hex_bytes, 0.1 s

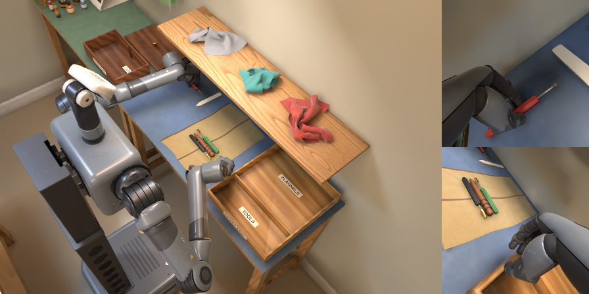R 63 1321 776, 1 100 0, 41 0 91, 23, tips 17 27 124, 25 67 125, 6 67 125, -14 67 121. L -71 1402 1351, 0 100 0, -75 0 -66, 10, tips 17 -31 123, 24 -58 124, 6 -58 124, -13 -56 121. Base. Camera 2259, 4 82 57, 100 -5 0

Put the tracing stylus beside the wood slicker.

800800800800800800C1D8008008008008008008008008008008008008088067E6800800800FFF800800800800800800800800800800800800800800800
